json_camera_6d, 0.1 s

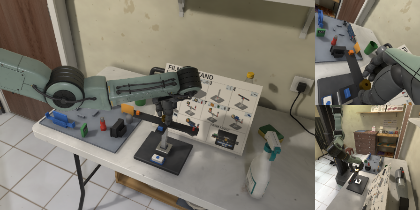R 29 43 1011, -1 79 62, -32 -59 74, 33, tips 20 30 149, 31 83 150, 8 83 149, -13 48 80. Camera 862, 2 -79 -62
{"arm": {"position": [0.029, 0.043, 1.011], "rotation": [-0.948, 0.188, -0.258, -0.319, -0.586, 0.745], "gripper": 0.033, "thumb": [0.020, 0.030, 0.149], "index": [0.031, 0.083, 0.150], "middle": [0.008, 0.083, 0.149], "ring": [-0.013, 0.048, 0.080]}}

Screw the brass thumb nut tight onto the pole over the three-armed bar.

{"arm": {"position": [0.029, 0.043, 1.010], "rotation": [-0.948, 0.188, -0.258, -0.319, -0.585, 0.745], "gripper": 0.033, "thumb": [0.020, 0.029, 0.149], "index": [0.031, 0.082, 0.150], "middle": [0.008, 0.083, 0.149], "ring": [-0.013, 0.049, 0.079]}}
